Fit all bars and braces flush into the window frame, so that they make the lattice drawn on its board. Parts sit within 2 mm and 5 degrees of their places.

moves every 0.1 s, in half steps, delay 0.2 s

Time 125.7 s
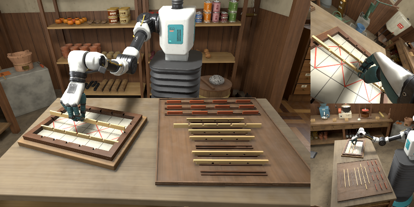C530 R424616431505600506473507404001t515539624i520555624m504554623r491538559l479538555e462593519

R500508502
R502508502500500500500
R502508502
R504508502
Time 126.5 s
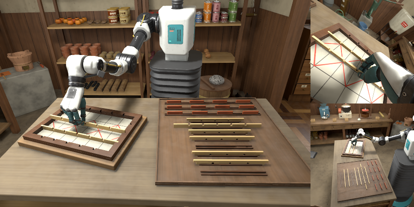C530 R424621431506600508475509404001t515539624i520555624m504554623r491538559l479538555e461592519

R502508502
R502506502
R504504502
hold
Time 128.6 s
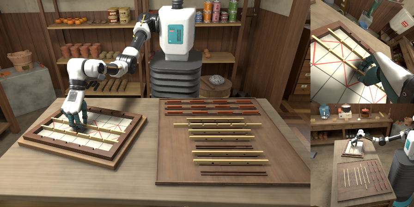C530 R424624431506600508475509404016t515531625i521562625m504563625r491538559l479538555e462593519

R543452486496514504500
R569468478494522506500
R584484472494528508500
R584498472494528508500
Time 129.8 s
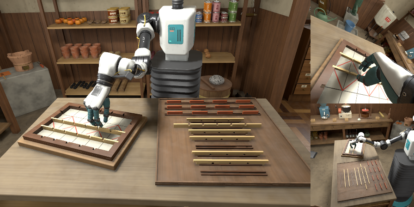C530 R446616422500600500450500414016t515531625i521562625m504563625r491538559l479538555e482594515

hold
R500496502500502500500
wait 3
B500500501
B497503508
B491507521
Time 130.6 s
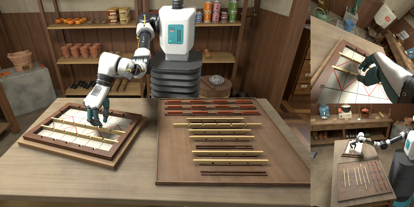C530 R446616422500600500449500414016t515531625i521562625m504563625r491538559l479538555e481594515

R506496504 B483512537
B477516552
B473519563
B469521571
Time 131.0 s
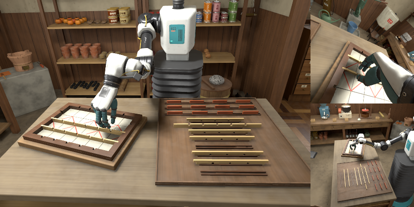C530 R457617420501600500454500411016t515531625i521562625m504563625r491538559l479538555e489594515

B467522575
B467523575
B469521571
B472519563
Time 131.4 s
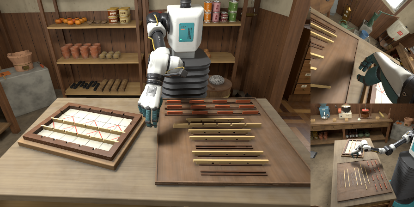C530 R502616420500600500472500404016t515531625i521562625m504563625r491538559l479538555e514594519

B477516554
B483512540
B490508525
hold
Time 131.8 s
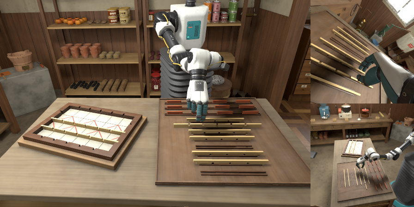C530 R544616427500600500490500400016t515531625i521562625m504563625r491538559l479538555e536594526

hold
hold
hold
hold
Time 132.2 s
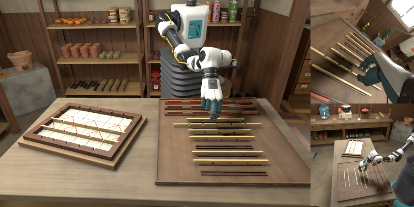C530 R553616429500600500495500400016t515531625i521562625m504563625r491538559l479538555e542594528

hold
hold
hold
hold
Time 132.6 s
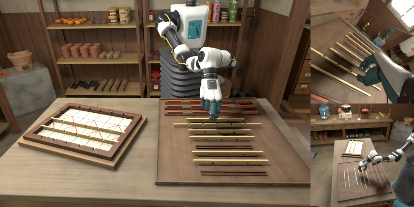C530 R553616429500600500494500400016t515531625i521562625m504563625r491538559l479538555e542594528

hold
hold
R504508504
R508524504
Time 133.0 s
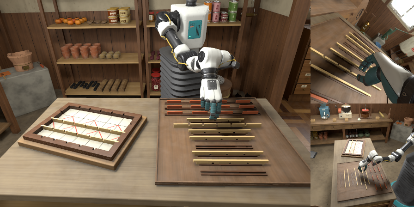C530 R553616429500600500494500400016t515531625i521562625m504563625r491538559l479538555e542594528

R510540505
R508544504500498502500
R506540504
R504530504
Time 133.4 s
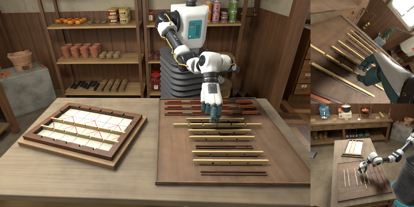C530 R554622430500600500495500400016t515531625i521562625m504563625r491538559l479538555e542596529

R502514502
R502504502
hold
hold
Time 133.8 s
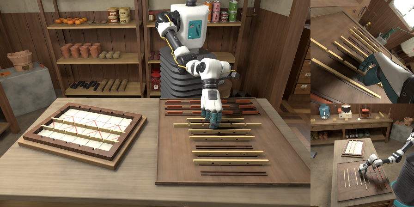C530 R554627430499600500495500400016t515531625i521562625m504563625r491538559l479538555e542598531

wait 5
Rt500512498i500495499m500493498
hold
Ri500495499m500493498
Rt501506499i500495499m500493498
Rt501509499i500496500
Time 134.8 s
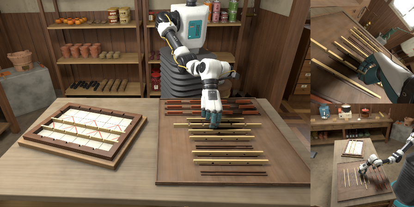C530 R554627430500600500495500400004t515539624i521558625m504558624r491538559l479538555e542598530

Rt502512498i499496500m501493498
Rt502514496i499495499m501492497
Rt502516494i499492497m501491495
R502498502t501514495i499491497
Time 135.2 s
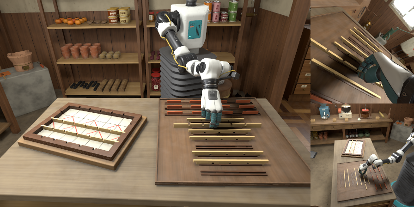C530 R554627430500600500495500400002t515539625i522557625m504556625r491538559l479538555e542598530

Rt500513495
hold
hold
R502480504
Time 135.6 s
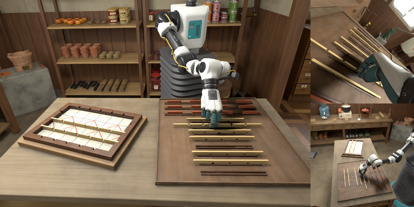C530 R555627430500600500495500400001t515539625i521556625m504555624r491538559l479538555e542598530

R498460504
R484436503500502500500
R462432508
R427448510500504498500
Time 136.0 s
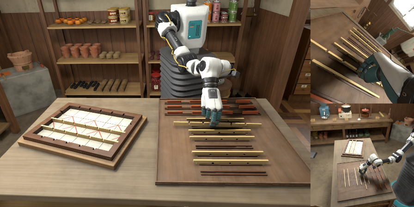C530 R554625430500600500496500400001t515539625i520555625m504555624r491538559l479538555e542597530

R401474515502504498500
R387492516502506498500
R387494516502506500500
R387498516502506500500
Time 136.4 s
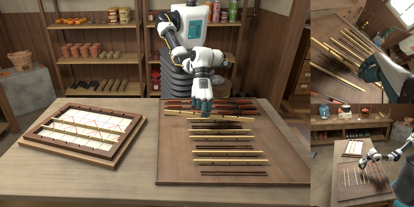C530 R542615431501600501493501400001t515539625i520555625m504554623r491538559l479538555e535598528

R387496516502506500500
R387496516500506500500
R387496516500506500500
R385496516502506498500
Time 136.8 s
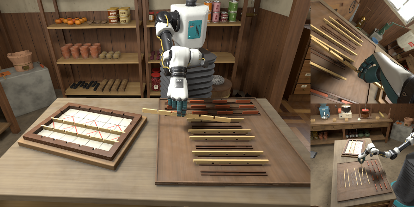C530 R520615434501600502489502401001t515539625i520555625m504554623r491538559l479538555e521603528

R385496516502506498500
R387496516502506498500
R389496516500506500500
R387494516500506500500
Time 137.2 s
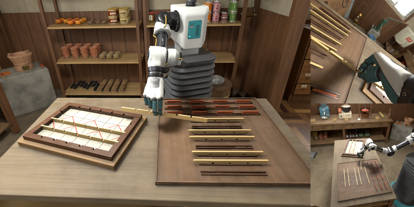C530 R498615436502600503485503401001t515539625i520555625m504554623r491538559l479538555e503604530

R387496516500506500500
R385496516500506498500
R387496516500506498500
R385496516502506500500
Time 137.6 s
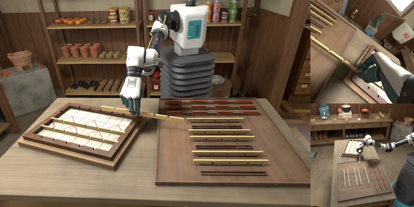C530 R476615439502600503482503402001t515539625i520555625m504554623r491538559l479538555e486602533

R389496516502506500500
R389494516500506500500
R391496516500506500500
R401494515500504500500
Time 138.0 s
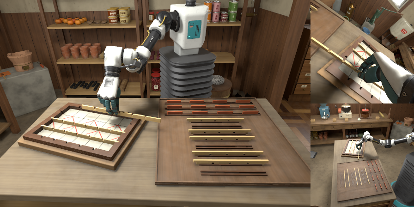C530 R454616441504600504478505403001t515539625i520555625m504554623r491538559l479538555e473596536

R417496514500504500500
R437494511500504500500
R455496510
R478496505
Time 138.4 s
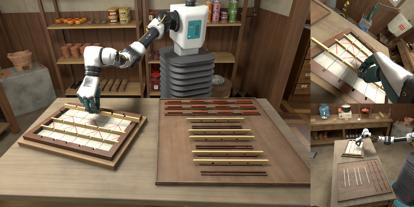C530 R434615444505600504475505403001t515539625i520555625m504554623r491538559l479538555e466589537

hold
hold
hold
hold
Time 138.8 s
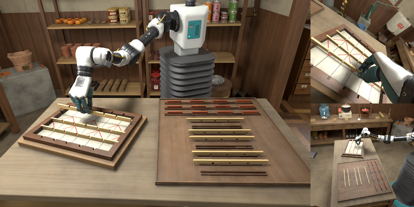C530 R428616444505600504474505404001t515539625i520555625m504554623r491538559l479538555e465586536

hold
R504496506
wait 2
R502494504
hold
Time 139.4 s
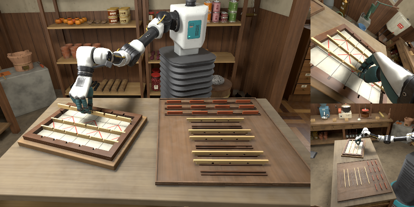C530 R428616445504600504474505404001t515539625i520555625m504554623r491538559l479538555e465586536

hold
R502498504500500498500
R502502504498500496500
R502504504498502494500
R502506504496502496500
R502506502498500496500
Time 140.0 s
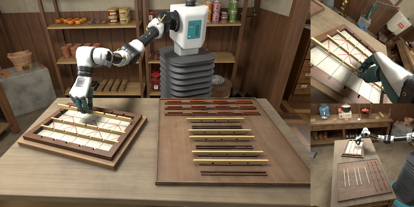C530 R428616445506600504474506404001t515539625i520555625m504554623r491538559l479538555e465586536

R502506504498500498500
R502504504
R502504504
R502506504
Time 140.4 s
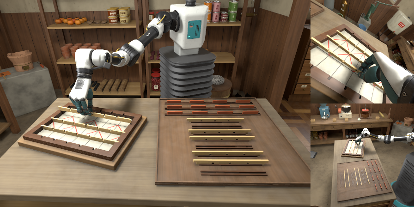C530 R428618444509600503473505404001t515539625i520555625m504554623r491538559l479538555e464586537

R504508504
R504510504
R504508502
R502508504
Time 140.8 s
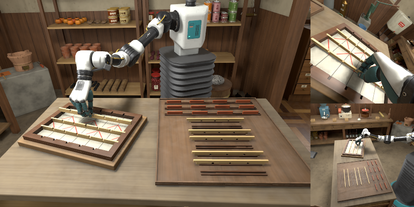C530 R428620445509600503473505404001t515539625i520555625m504554623r491538559l479538555e464587538

R502508504
R502506504
R502504504
R502502504
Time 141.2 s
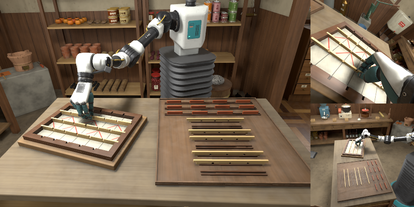C530 R428622444509600503473505404001t515539625i520555625m504554623r491538559l479538555e464588538

hold
hold
Rt500491500i500504500m500505500
Rt502494499i499504500
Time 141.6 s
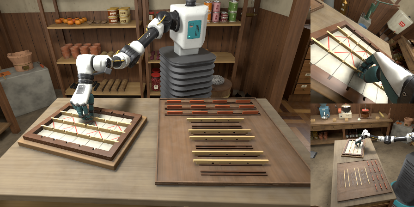C530 R428624444509600503473505404001t515539625i520555625m504554623r491538559l479538555e464589538

Rt503494499i499504500m501505500
Rt501494500i499504500m500505500
Rt499497500i501504500m500504501
Rt498499500m499502502
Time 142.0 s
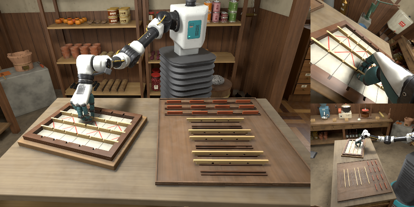C530 R428624444509600503473505404011t517533624i520559625m504559623r491538559l479538555e464589538

Rt498501500i501501500
hold
hold
hold
R504476504
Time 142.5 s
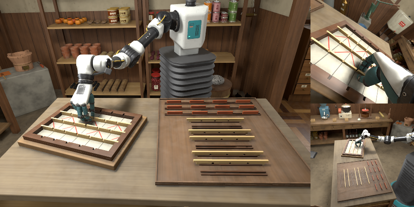C530 R428624444509600503473505404016t515531624i521562625m504562625r491538559l479538555e464589538

R508458504
R536448502500498502500
R570456502500496502500
R602474499500494502500
R614486500500494502500
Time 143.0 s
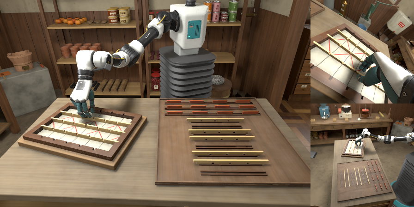C530 R430618444508600503473505404016t515531624i521562625m504562625r491538559l479538555e464588538

R620496498500494500500
R622496498498494502500
R622498498498494502500
R622498498500494502500
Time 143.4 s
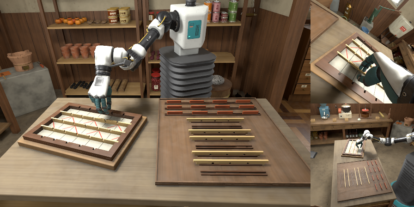C530 R450615444507600503477504403016t515531624i521562625m504562625r491538559l479538555e468596539

R620496498500494502500
R622496496500492502500
R622496498498492502500
R620496498
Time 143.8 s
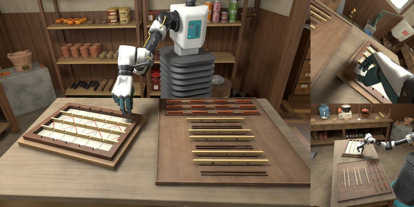C530 R473615443505600502481503402016t515531624i521562625m504562625r491538559l479538555e481603537

R620496498500494502500
R622496498500494502500
R622498498500492502500
R622498498498494502500
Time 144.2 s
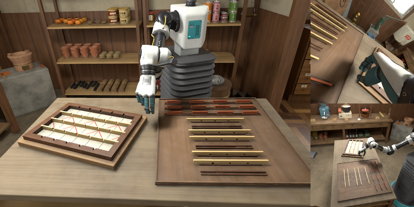C530 R496615442504600501485502401016t515531624i521562625m504562625r491538559l479538555e499608534

R620498498498494502500
R620498498500494502500
R620496498500494502500
R618496498498494502500
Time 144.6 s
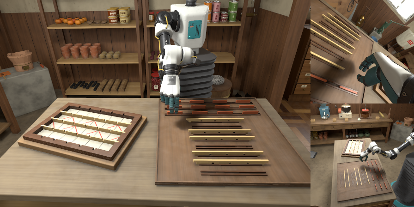C530 R523616441502600501489501401016t515531624i521562625m504562625r491538559l479538555e523608533

R608498498498494502500
R592498499498494502500
R572496500
R550496501
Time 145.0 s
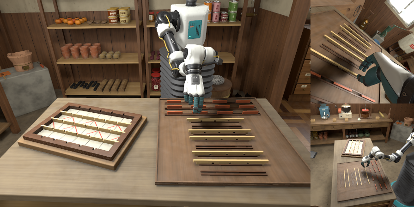C530 R542616440501600501493501400016t515531624i521562625m504562625r491538559l479538555e536606534

R528496501500498500500
hold
hold
hold
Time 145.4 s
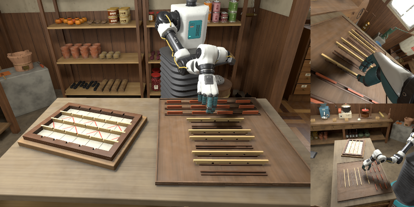C530 R553616440500600500495500400016t515531624i521562625m504562625r491538559l479538555e543603535

hold
R500498502
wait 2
R500510502
R500524502
R500540502
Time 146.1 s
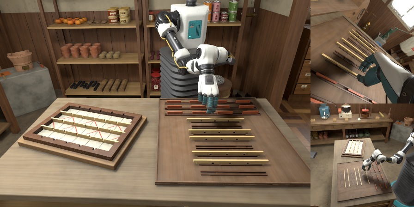C530 R553616440500600500496500400016t515531624i521562625m504562625r491538559l479538555e543603534

R500544502
R500542502
R502530502
R502516502
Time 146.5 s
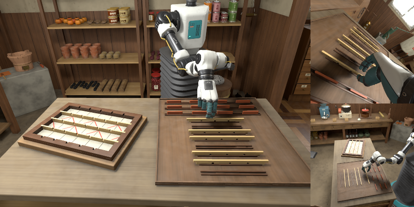C530 R553623440500600501496501400016t515531624i521562625m504562625r491538559l479538555e542606536

hold
hold
hold
Rt501510499i501495500m500493499
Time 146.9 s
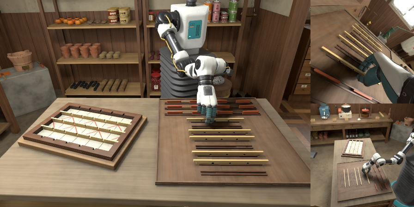C530 R553628440500600500496500400016t515531624i521562625m504562625r491538559l479538555e542607537

hold
Rt501510499i500494499m500493498
Rt500506499i500493498m501492497
Rt500509499i499493498
Rt500512497i499493498
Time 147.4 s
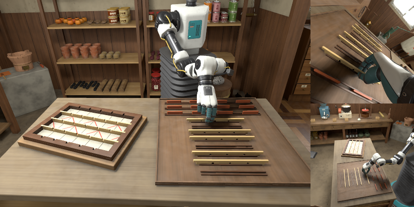C530 R553627439500600500496500400004t516539624i521557625m504558625r491538559l479538555e542607537

Rt500516495i499492497
Rt500518494i500491497
Rt500518493i500491496
Rm500494497
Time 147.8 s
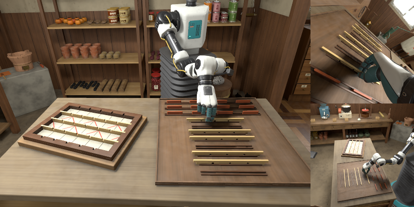C530 R553627440500600500496500400001t515539625i521555625m504556624r491538559l479538555e542607537

hold
hold
R502478502
R498458504
R482434507498494502500
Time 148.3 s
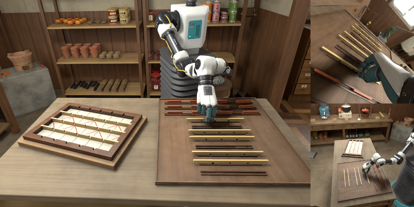C530 R553627440500600500495500400001t515540625i522556625m504556625r491538559l479538555e542607537

R459432514500488502500
R427450520500478500500
R401476525502468498500
R386496528502464500500
